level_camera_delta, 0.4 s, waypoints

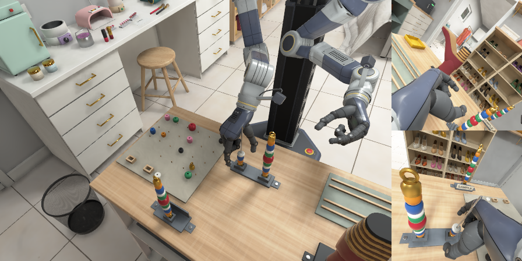R 80 582 464, 16 95 -27, -85 0 -52, 48, tips 18 6 123, 14 94 125, 6 43 74, -9 40 66, -22 40 59. L 287 478 433, -93 18 -32, -32 0 95, 21, tips 16 -21 125, 15 -72 125, 7 -44 74, -10 -40 66, -22 -39 60. Base. Camera 652, -7 71 70, 100 9 0

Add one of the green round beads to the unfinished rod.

R500500500500500500524t497482500i501511499m500500500r500501499l500500500 L500500500500500500501t500501500i500500500m500500500r500500500l500500500 B500500500
